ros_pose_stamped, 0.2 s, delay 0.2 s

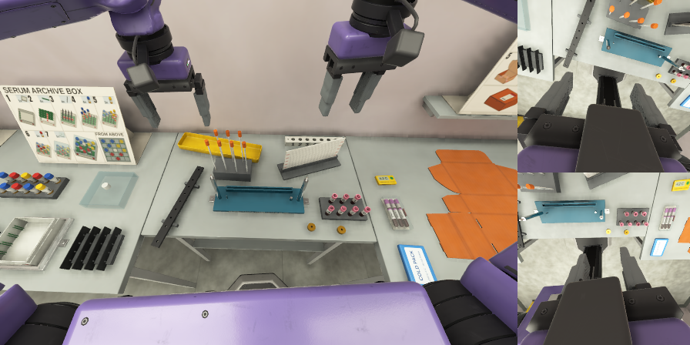R 411 -169 431, 0 -1 -100, 9 -100 1, 51. L 433 141 394, 0 0 -100, 0 -100 0, 94. Base. Head -3 56. Camera 120 -3 651, 56 -3 -83, -5 -100 0
right_pose: {position: {x: 0.4114, y: -0.1693, z: 0.4308}, orientation: {x: 0.999, y: 0.046, z: 0.000, w: 0.004}}
right_gripper: {position: 0.0508}
left_pose: {position: {x: 0.4334, y: 0.1414, z: 0.3939}, orientation: {x: 1.000, y: 0.000, z: 0.001, w: 0.000}}
left_gripper: {position: 0.0940}
base: {forward: 0.0000, left: 0.0000, turn_left: 0.000}
head: {pan: -0.048, tilt: 0.979}

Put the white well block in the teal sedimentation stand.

right_pose: {position: {x: 0.4909, y: -0.2011, z: 0.3454}, orientation: {x: 0.974, y: 0.226, z: 0.006, w: 0.024}}
left_pose: {position: {x: 0.4343, y: 0.1411, z: 0.3935}, orientation: {x: 1.000, y: 0.001, z: 0.000, w: 0.000}}
head: {pan: -0.047, tilt: 0.978}
